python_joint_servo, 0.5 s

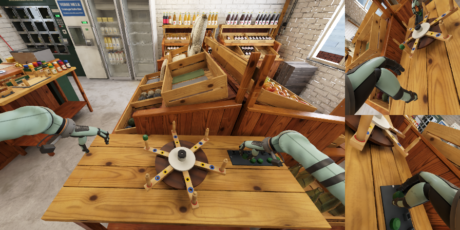R joints 24 59 -15 95 96 -73 -4, 501 -344 888, 0 0 -100, 77 64 0, 17, tips 14 24 106, 17 54 106, 3 52 105. L joints 75 96 -78 113 125 -46 -14, 452 303 1012, 0 0 -100, -63 77 0, 58, tips 13 -3 105, 18 -75 105, 3 -75 105. Torso joints 272. Base. Head 1 32. Camera 133 1 1413, 79 1 -61, 1 -100 0
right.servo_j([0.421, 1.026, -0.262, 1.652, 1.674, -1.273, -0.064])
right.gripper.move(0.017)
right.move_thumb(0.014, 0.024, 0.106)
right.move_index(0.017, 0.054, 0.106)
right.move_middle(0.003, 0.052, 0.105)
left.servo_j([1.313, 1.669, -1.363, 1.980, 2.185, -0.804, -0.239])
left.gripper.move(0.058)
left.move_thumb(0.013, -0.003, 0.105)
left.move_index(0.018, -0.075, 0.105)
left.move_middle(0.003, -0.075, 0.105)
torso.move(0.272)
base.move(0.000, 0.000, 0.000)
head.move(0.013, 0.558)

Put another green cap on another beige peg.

right.servo_j([0.602, 1.112, -0.360, 2.024, 1.662, -1.448, 0.494])
right.gripper.move(0.002)
right.move_thumb(0.013, 0.035, 0.103)
right.move_index(0.017, 0.050, 0.105)
right.move_middle(0.004, 0.045, 0.102)
left.servo_j([1.315, 1.671, -1.361, 1.981, 2.186, -0.806, -0.238])
left.gripper.move(0.059)
left.move_thumb(0.013, -0.004, 0.105)
left.move_index(0.017, -0.075, 0.105)
left.move_middle(0.003, -0.074, 0.106)
torso.move(0.271)
